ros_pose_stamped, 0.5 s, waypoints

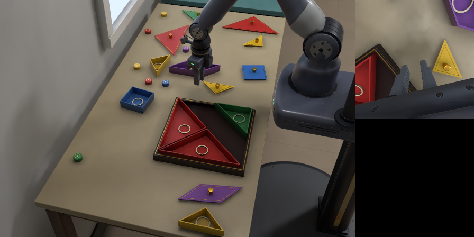R 465 -23 80, 2 1 -100, -24 -97 -2, 24. Base. Camera 164 1215 1075, 22 -70 -68, -96 -28 -2
pose: {position: {x: 0.4650, y: -0.0232, z: 0.0804}, orientation: {x: -0.993, y: 0.119, z: -0.007, w: 0.008}}
gripper: {position: 0.0243}
base: {forward: 0.0000, left: 0.0000, turn_left: 0.000}

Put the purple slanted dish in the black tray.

pose: {position: {x: 0.5207, y: -0.1329, z: 0.0683}, orientation: {x: -1.000, y: 0.008, z: -0.003, w: 0.001}}
base: {forward: 0.0000, left: 0.0002, turn_left: 0.000}
